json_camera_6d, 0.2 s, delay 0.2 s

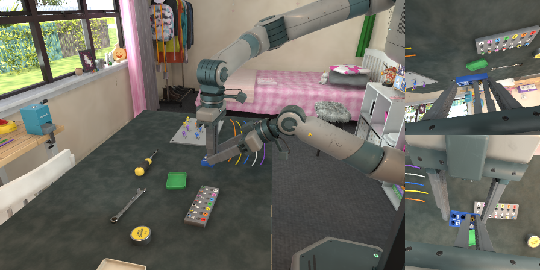R 30 64 857, 1 91 42, -37 40 -84, 12. L 44 61 873, -76 39 52, -37 39 -84, 79. Camera 552, -1 -91 -42
{"right": {"position": [0.030, 0.064, 0.857], "rotation": [0.928, 0.146, -0.343, -0.372, 0.396, -0.839], "gripper": 0.012}, "left": {"position": [0.044, 0.061, 0.873], "rotation": [0.534, 0.831, 0.153, -0.371, 0.394, -0.841], "gripper": 0.079}}

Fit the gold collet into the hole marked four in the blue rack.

{"right": {"position": [0.030, 0.059, 0.855], "rotation": [0.928, 0.145, -0.343, -0.372, 0.396, -0.840], "gripper": 0.025}, "left": {"position": [0.044, 0.061, 0.873], "rotation": [0.533, 0.832, 0.154, -0.371, 0.393, -0.841], "gripper": 0.065}}
